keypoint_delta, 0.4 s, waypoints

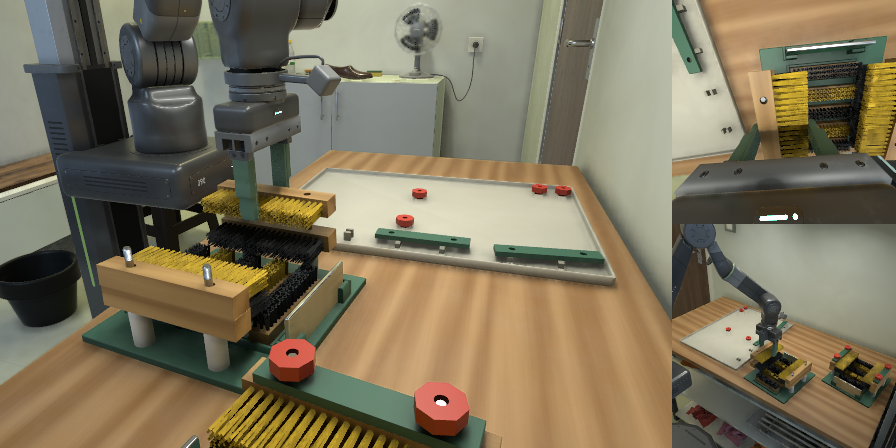R -87 188 536, 1 100 2, -40 2 -92, 64. Base. Camera 301, 0 38 92, 100 1 0

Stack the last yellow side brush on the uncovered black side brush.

R500514502495501489503499507
